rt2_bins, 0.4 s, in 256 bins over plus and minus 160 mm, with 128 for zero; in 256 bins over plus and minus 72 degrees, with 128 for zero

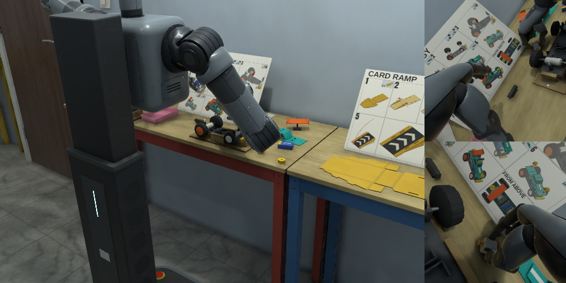R 520 -46 19, 4 4 -100, 90 44 5, 8, tips 16 28 123, 25 61 125, 6 45 63, -14 42 56. L 429 211 151, 1 1 -100, -88 48 -1, 96, tips 19 26 116, 31 -128 111, 6 -133 117, -21 -134 106. Base. Camera -785 -938 673, 71 57 -41, 61 -79 -4

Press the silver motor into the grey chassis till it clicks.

0 127 128 148 128 128 124 255 128 130 127 128 127 127 128 128 128 128 128 128 128 128 128 128 128 128 0 128 128 128 128 128 128 128 128 128 128 128 128 128 128 128
